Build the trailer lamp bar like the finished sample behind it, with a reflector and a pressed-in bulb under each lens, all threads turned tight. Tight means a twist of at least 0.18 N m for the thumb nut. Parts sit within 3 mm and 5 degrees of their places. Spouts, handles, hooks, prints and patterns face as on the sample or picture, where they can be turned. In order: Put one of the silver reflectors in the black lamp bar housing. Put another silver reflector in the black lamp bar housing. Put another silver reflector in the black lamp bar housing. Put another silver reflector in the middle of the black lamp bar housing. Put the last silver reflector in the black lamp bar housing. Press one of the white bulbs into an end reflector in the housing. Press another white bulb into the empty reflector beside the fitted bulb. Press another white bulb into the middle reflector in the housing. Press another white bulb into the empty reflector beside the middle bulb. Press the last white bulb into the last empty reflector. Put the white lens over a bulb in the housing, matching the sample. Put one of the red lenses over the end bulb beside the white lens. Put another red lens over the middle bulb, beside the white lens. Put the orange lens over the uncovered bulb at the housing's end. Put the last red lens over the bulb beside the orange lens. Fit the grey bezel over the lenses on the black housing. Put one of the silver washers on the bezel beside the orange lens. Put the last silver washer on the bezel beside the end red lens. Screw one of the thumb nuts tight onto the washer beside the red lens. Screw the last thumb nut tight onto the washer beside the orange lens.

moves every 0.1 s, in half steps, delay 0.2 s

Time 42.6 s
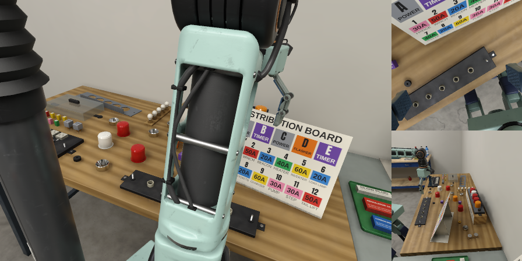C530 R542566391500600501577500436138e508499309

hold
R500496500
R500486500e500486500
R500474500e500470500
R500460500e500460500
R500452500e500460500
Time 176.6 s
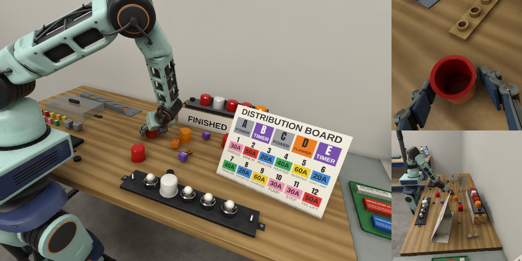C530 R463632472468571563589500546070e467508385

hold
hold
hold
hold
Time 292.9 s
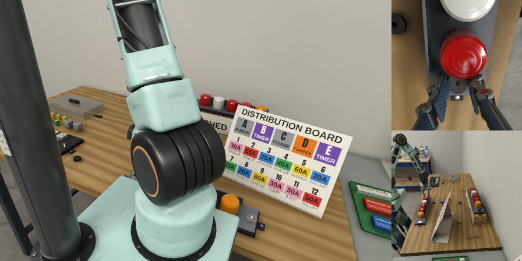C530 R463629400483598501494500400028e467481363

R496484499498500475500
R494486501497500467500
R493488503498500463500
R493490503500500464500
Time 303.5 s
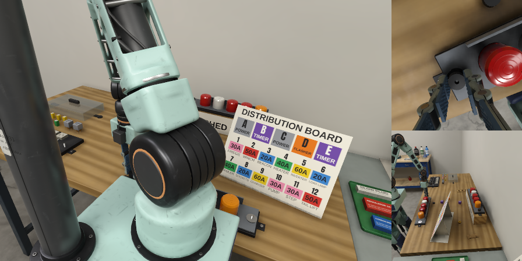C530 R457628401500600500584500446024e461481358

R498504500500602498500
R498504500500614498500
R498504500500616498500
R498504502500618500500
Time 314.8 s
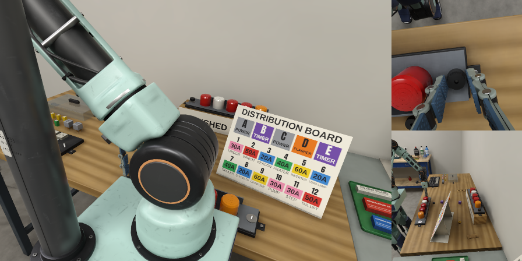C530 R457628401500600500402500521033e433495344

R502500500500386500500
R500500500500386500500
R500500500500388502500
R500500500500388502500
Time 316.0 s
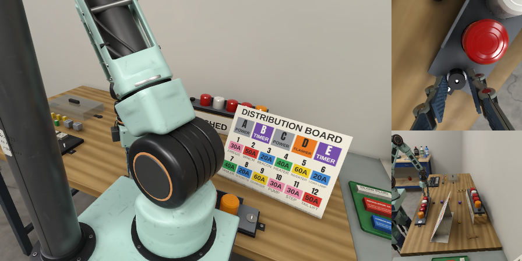C530 R457628401500600500551500414033e455483356

R500500500498388502500
R500500502500388500500
R500500500500386500500
R500500500500388502500
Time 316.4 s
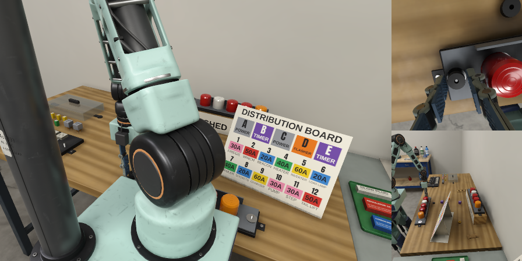C530 R457628401500600500596500472033e463481360

R500500500500388502500
R500500500498386502500
R500500498498388500500
R502500500500388500500
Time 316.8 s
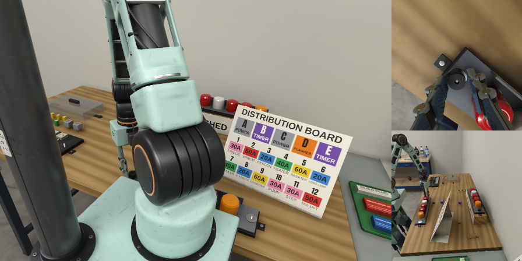C530 R457628401500600500577500564033e471480363

R500500500500388502500e526500512
R500500500500388502500
R500500500500386502500
R500500500500386500500
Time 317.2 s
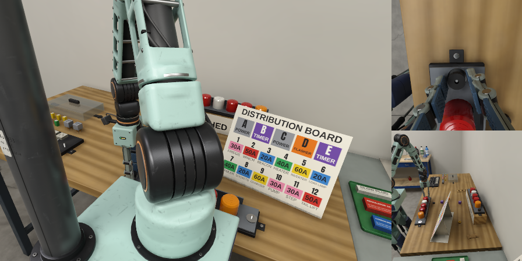C530 R457628401500600500502500600033e477480367

R500500500500388500500
R498500500498388500500
R500500500498388502500
R500500500500390502500
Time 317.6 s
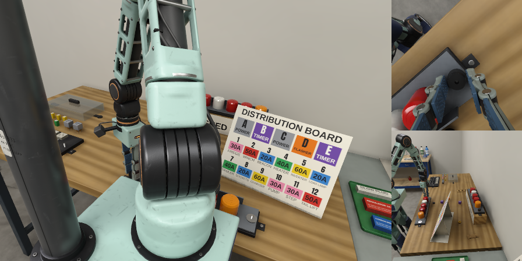C530 R457628401500600500424500565033e484480370

R502500500500386502500
R500500500500386502500e534510518
R500502500500388502500
R500502500500396500500
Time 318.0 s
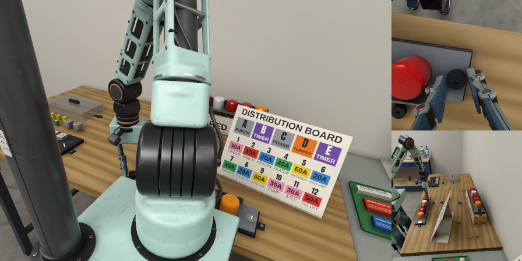C530 R457628401500600500401500484033e493482374

R500500500500434500500
R500500500500476500487
hold
Re510506504
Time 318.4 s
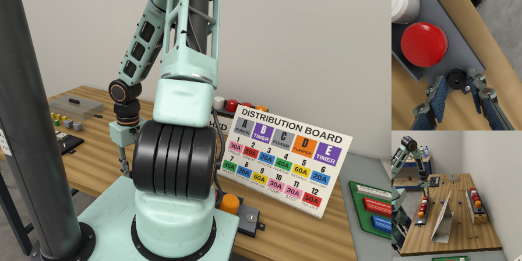C530 R457628401500600500436500424033e499485377

R500500500500500500500
hold
R500500500498500500492
hold
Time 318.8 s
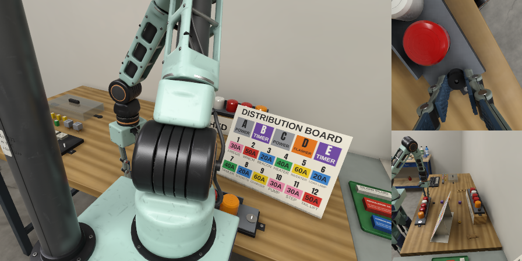C530 R457628401500600500438500422025e501485378

R500500500500500500504
hold
hold
R500500500500548500500
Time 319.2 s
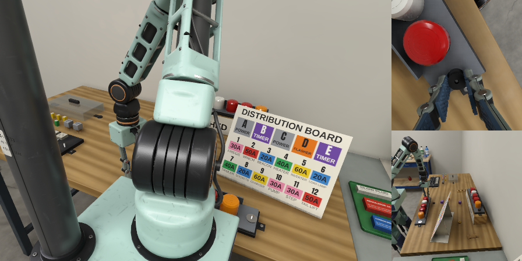C530 R457628401500600500438500422025e501486378

R500500500500598500500
R500500500500614500500
R500500500502612498500
R500500498502616498500e453484478
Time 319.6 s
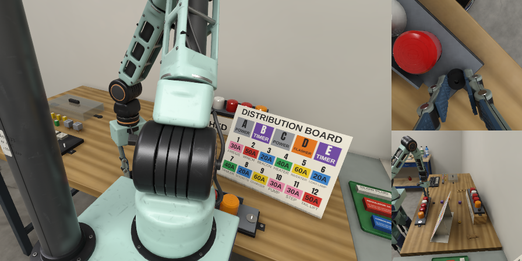C530 R457628401500600500414500450025e498484377

R500500500500614498500
R500500500500614498500
R500500498500612498500
R500500498500614498500
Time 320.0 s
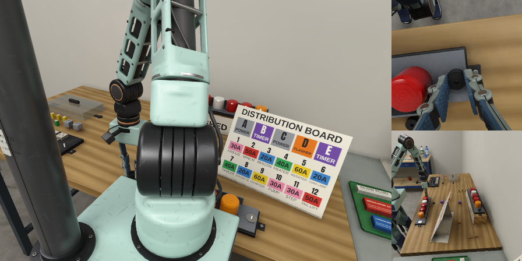C530 R457628401499600500403499523025e490481373

R500500498500614498500
R500500498498612498500e458496481
R500500500498612498500
R500500498500614498500
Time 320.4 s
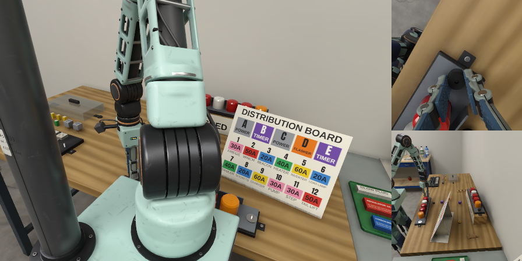C530 R457628401499600501464499593025e482480369

R500500498500612498500
R500500498500614498500
R500500498500614498500
R500500498500614498500
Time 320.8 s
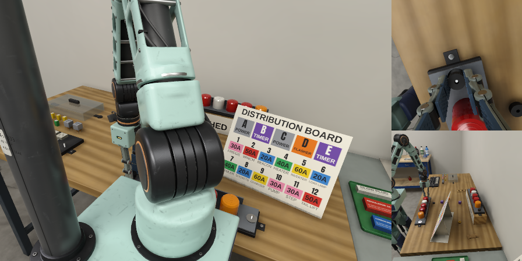C530 R457628401500600500548500588025e474479365

R500500500500612498500
R500500500500614498500
R500500500500614498500
R500500500500612498500
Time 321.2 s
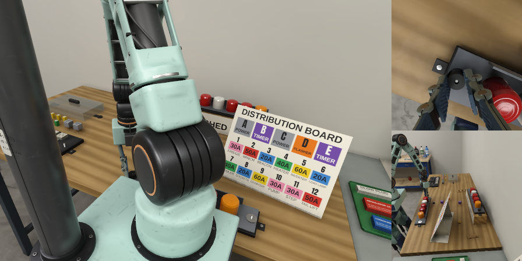C530 R457628401500600500595500531025e468480362

R500500500500612498500
R500500500498612498500e453512476
R500500500498614498500
R500500500501612496500
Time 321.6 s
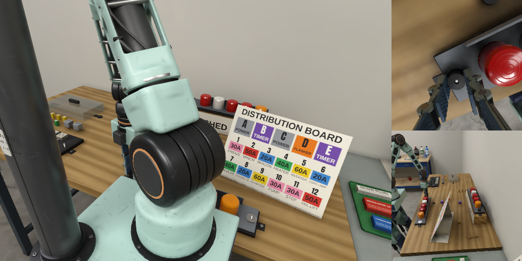C530 R457628401499600500579501438025e461481359

R500500500500608498500
R500500500500582498500
R500500500500554500500
R500500500500540500500
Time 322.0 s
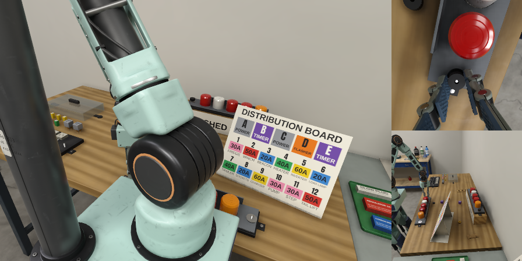C530 R457628401500600500505500400025e452484354

R500500500500536500500
R500500500500536500500
R500500500500542498500
R500500500498570498500
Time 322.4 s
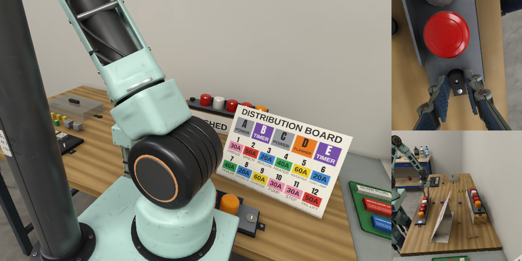C530 R457628401500600500470500405025e448485352

R500500500500598500500
R500500500500610500500e457524477
R500500500500614498500
R500500500500612498500
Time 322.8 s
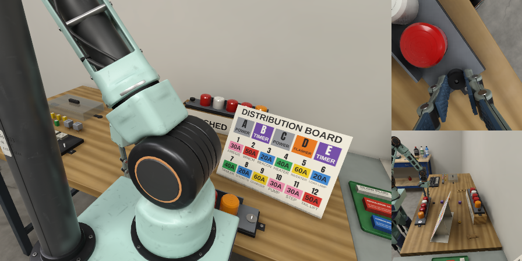C530 R457629401500600500426500433025e443488350

R500500500500606498510
R500500500500566498508
R500500500500524498500
hold
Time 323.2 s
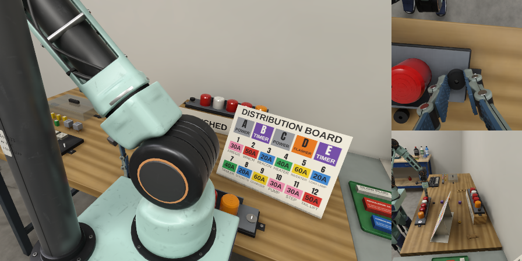C530 R457629401499600500401499511025e435494345

hold
hold
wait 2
R500500500500452500500
R500500500500404502500e528478517
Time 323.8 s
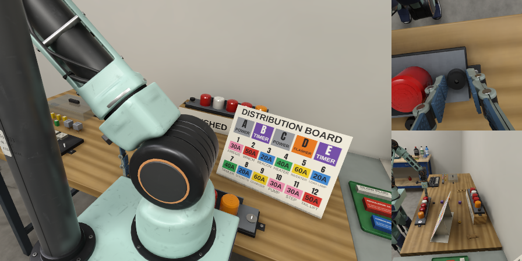C530 R457629401500600500402500522033e434495345

R502500500500388502500
R500500500500388500500
R498500500500388500500
R500500500500386502500
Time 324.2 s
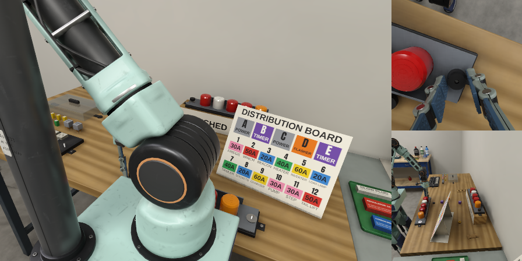C530 R457629401500600500406500465033e439491348

R500498500500386502500
R500498500500388500500
R500500498500386500500
R500500500500388502500e534488518
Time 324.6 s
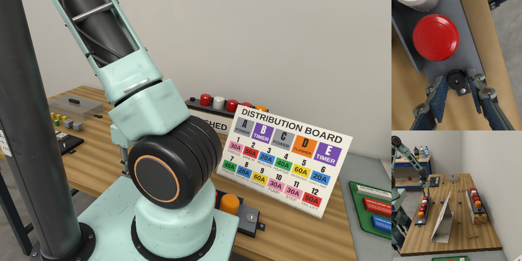C530 R457629401500600500466500406033e448486352

R500500500500390502500
R500500500500388500500
R500500500500386500500
R500500500498386502500
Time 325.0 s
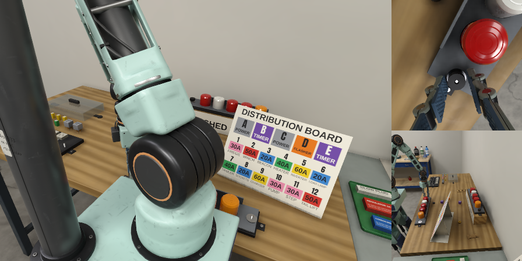C530 R457629401500600500549500413033e455483356

R500500500498388502500
R500500500500390500500
R500500500500388500500
R500500500500390502500
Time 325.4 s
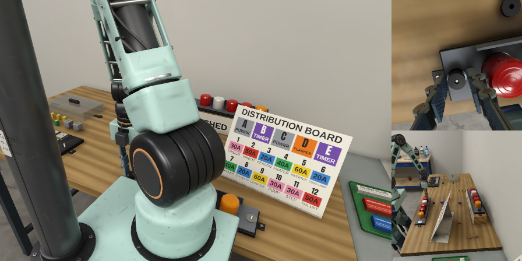C530 R457629401500600500598500481033e464481360

R500500500500386502500
R502500500500386502500
R500500500498388500500
R500500500498388500500
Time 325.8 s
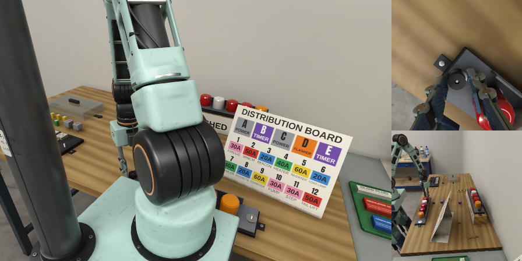C530 R457629401500600500578500563033e471480364

R500500500500388502500e526500512
R500500500500388502500
R500500500500388500500
R500500500500388500500
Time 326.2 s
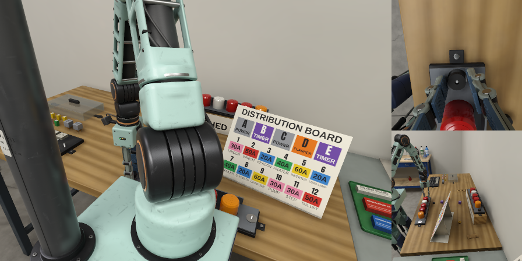C530 R457629401500600500502500600033e478480367

R500500500498388502500
R500500500498388502500
R500500500500390502500
R500500500500388502500
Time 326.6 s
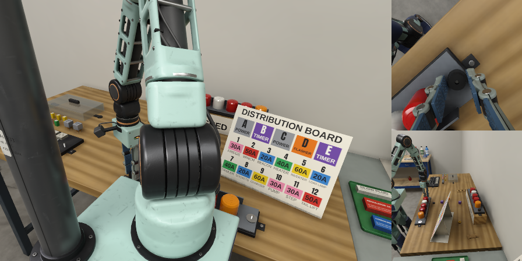C530 R457629401500600500433500574033e485481371

R500500500500386500500
R500500500500388502500
R500500500498388502500e536512518
R500502500500394502500
